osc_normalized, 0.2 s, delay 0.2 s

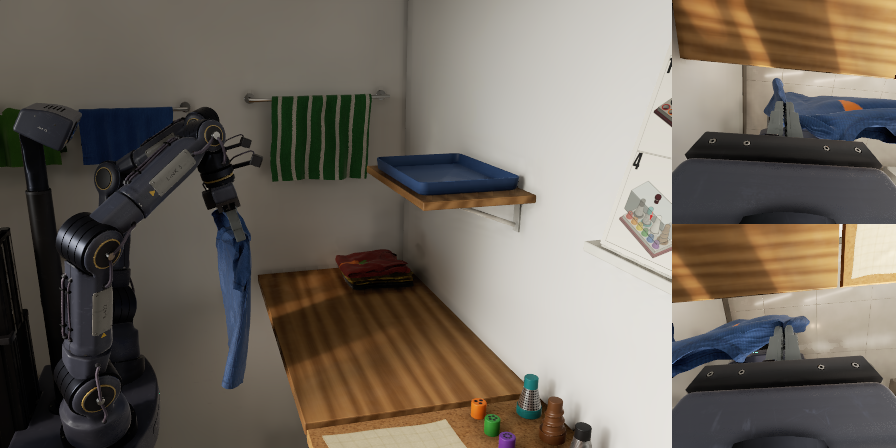R 392 -143 342, 27 0 -96, 0 -100 0, 2. L 394 117 341, 27 0 -96, 0 -100 0, 3. Base. Camera 303 -1449 729, 22 94 -27, 97 -23 -1

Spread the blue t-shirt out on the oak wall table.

[-0.023, -0.004, 0.139, -0.001, -0.154, -0.002, 0.97, -0.022, -0.001, 0.146, -0.004, -0.156, -0.006, 0.98, 0.000, 0.000, 0.000]
